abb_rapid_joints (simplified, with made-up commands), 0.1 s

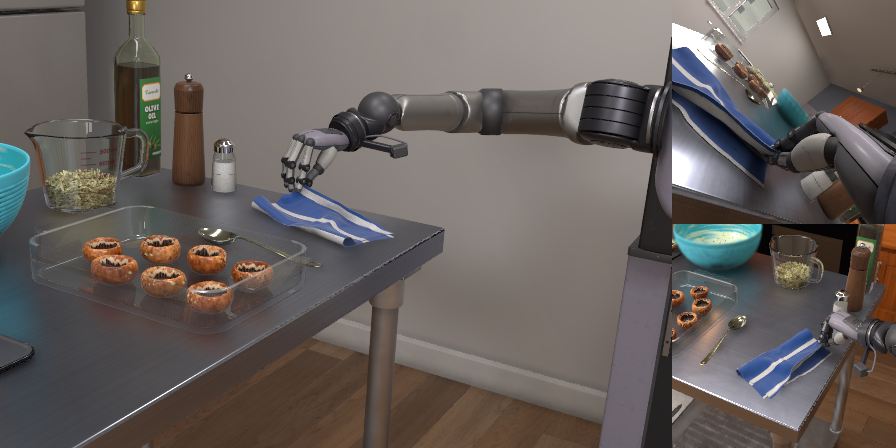R joints 108 123 77 109 -111 -26 13, 400 -548 963, 51 -17 -84, 80 -27 54, 0, tips 12 32 106, 19 40 105, 3 39 106, -10 38 102. Torso joints 711. Camera 1538 162 1328, -83 -47 -30, -50 86 5
MoveAbsJ [108.3,122.7,76.7,109.2,-111.1,-26.3,13.4], v10, fine, tool0;
g_MoveTo 0.0;
Set_thumb [12.0,31.9,105.6];
Set_index [18.5,40.3,104.8];
Set_middle [3.3,38.8,106.1];
Set_ring [-10.4,38.0,102.4];
Set_torso [710.9];

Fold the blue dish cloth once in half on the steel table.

MoveAbsJ [113.4,127.0,69.6,110.8,-121.3,-17.9,18.2], v300, fine, tool0;
Set_thumb [13.3,47.0,100.6];
Set_index [16.9,34.8,103.0];
Set_middle [3.8,34.6,103.9];
Set_ring [-10.4,38.7,102.4];
